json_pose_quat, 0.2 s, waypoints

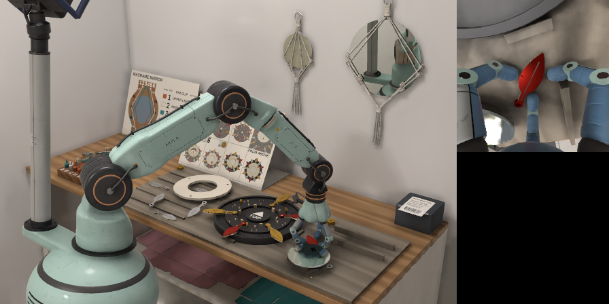R 484 -310 14, 0 0 -100, 68 -74 0, 45, tips 0 -31 133, 26 15 133, -27 15 133. Base. Camera -856 -1093 950, 71 59 -38, 63 -77 -2
{"arm": {"position": [0.484, -0.310, 0.014], "rotation": [0.002, 0.932, 0.364, -0.002], "gripper": 0.045, "thumb": [0.000, -0.031, 0.133], "index": [0.026, 0.015, 0.133], "middle": [-0.027, 0.015, 0.133]}, "base": [0.000, 0.000, 0.000]}

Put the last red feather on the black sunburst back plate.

{"arm": {"gripper": 0.037, "thumb": [0.000, -0.028, 0.133], "index": [0.022, 0.012, 0.133], "middle": [-0.023, 0.013, 0.133]}}
